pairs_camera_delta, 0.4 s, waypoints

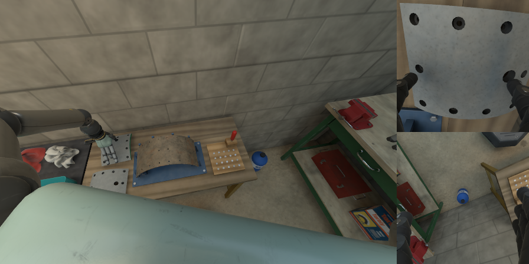R 537 42 319, 0 56 83, -98 -14 10, 126, tips 0 -75 145, 23 74 147, 0 74 147, -23 74 147. L -519 96 885, -2 52 86, -25 -83 50, 115, tips 0 67 145, 23 -101 131, 0 -65 146, -23 -101 131. Base. Head 10 56. Camera 1648, 0 -56 -83

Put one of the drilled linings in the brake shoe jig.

R: position x=+0 y=+0 z=+0 rotation rx=+0.0 ry=-0.1 rz=+0.0 | L: position x=+0 y=+14 z=+22 rotation rx=+0.0 ry=-0.1 rz=+0.0 grip=+1 thumb thumb_x=+0 thumb_y=+0 thumb_z=+0 index index_x=+0 index_y=-2 index_z=-2 middle middle_x=+0 middle_y=+0 middle_z=+0 ring ring_x=+0 ring_y=-2 ring_z=-2 | base forward=+0 left=+0 turn_left=+0.0 | head pan=-0.1 tilt=+0.0
